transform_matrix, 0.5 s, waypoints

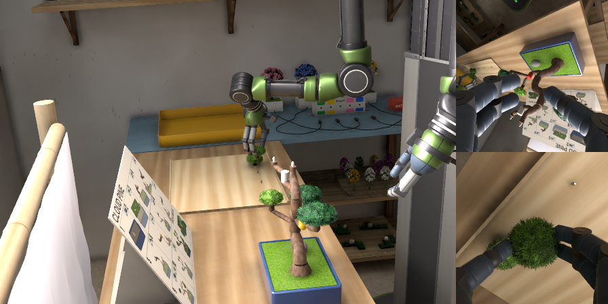R 263 -440 99, -1 0 -100, 87 49 -1, 42, tips 0 -28 144, 12 30 146, -12 32 146. L 398 381 305, 3 -64 -77, 79 48 -38, 26, tips 0 22 145, 12 -21 147, -12 -21 146. Base. Camera 1070 1118 734, -38 -86 -34, -90 43 -6
right matrix: -0.495 0.869 -0.005 0.263 0.869 0.495 -0.002 -0.440 0.001 -0.006 -1.000 0.099; gripper: 0.042; thumb: 0.000 -0.028 0.144; index: 0.012 0.030 0.146; middle: -0.012 0.032 0.146
left matrix: -0.611 0.791 0.026 0.398 0.598 0.483 -0.640 0.381 -0.519 -0.376 -0.768 0.305; gripper: 0.026; thumb: 0.000 0.022 0.145; index: 0.012 -0.021 0.147; middle: -0.012 -0.021 0.146
base: 0.000 0.000 0.000

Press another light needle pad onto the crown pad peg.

right matrix: -0.849 0.527 0.025 0.336 0.527 0.845 0.089 -0.361 0.026 0.089 -0.996 0.144; gripper: 0.027; thumb: 0.000 0.001 0.132; index: 0.012 0.004 0.138; middle: -0.012 0.004 0.138
left matrix: -0.611 0.791 0.026 0.398 0.597 0.483 -0.640 0.381 -0.519 -0.376 -0.768 0.305; gripper: 0.025; thumb: 0.000 0.022 0.146
